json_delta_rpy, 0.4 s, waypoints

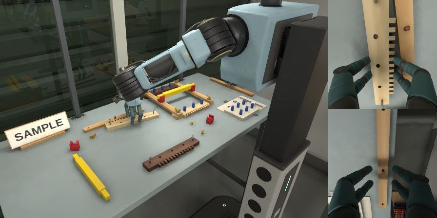R 421 -432 50, 0 0 -100, 1 -100 0, 41, tips 19 -29 131, 19 29 131, -19 29 131, -19 -29 131. L 487 245 21, 1 0 -100, 96 -28 1, 46, tips 18 31 130, 19 -31 130, -19 -29 130, -19 32 130. Base. Camera -348 774 641, 65 -56 -50, -65 -76 1

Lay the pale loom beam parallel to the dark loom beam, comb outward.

{"right": {"position": {"x": 0.7, "y": 0.4, "z": -0.3}, "rotation": {"roll": 0.0, "pitch": 0.1, "yaw": 0.0}, "thumb": {"thumb_x": -0.1, "thumb_y": -0.4, "thumb_z": -0.2}, "index": {"index_x": 0.0, "index_y": 0.1, "index_z": -0.2}, "middle": {"middle_x": 0.0, "middle_y": 0.2, "middle_z": -0.2}, "ring": {"ring_x": 0.0, "ring_y": -0.6, "ring_z": -0.2}}, "left": {"position": {"x": -5.6, "y": 1.2, "z": 0.7}, "rotation": {"roll": 0.1, "pitch": 0.4, "yaw": 2.5}, "grip": 0.28, "thumb": {"thumb_x": -0.4, "thumb_y": -9.6, "thumb_z": -1.8}, "index": {"index_x": 0.0, "index_y": 18.1, "index_z": -4.1}, "middle": {"middle_x": 0.0, "middle_y": 16.0, "middle_z": -3.8}, "ring": {"ring_x": 0.0, "ring_y": -19.0, "ring_z": -4.1}}, "base": {"forward": 0.1, "left": 0.0, "turn_left": 0.0}}
